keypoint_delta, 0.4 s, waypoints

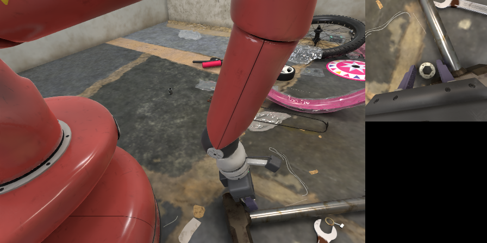R 140 500 287, 39 92 -3, -9 0 -100, 52. Camera 523, -5 63 77, 100 8 0

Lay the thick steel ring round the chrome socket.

R499505500501499500501499500
